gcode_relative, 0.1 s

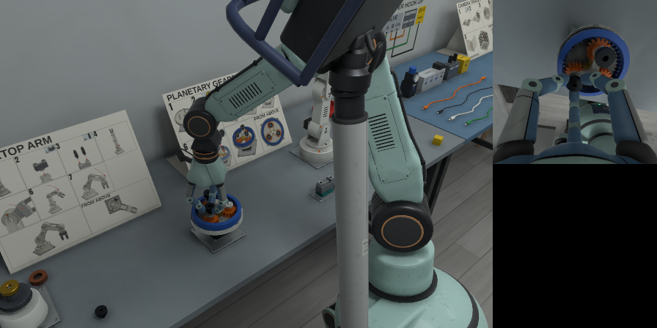R 324 254 909, 0 1 -100, -28 -96 -1, 20, tips 0 -18 146, 15 9 146, -16 8 147. Base. Camera -353 646 1586, 65 -49 -58, -61 -79 -1

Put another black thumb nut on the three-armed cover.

G91 G1 X0.0 Y0.0 Z1.0 A0.0 B0.0 C0.6 S18.5
M100 (thumb) 0.0 -4.1 1.1
M100 (index) 4.1 3.0 1.1
M100 (middle) -4.0 2.1 1.1
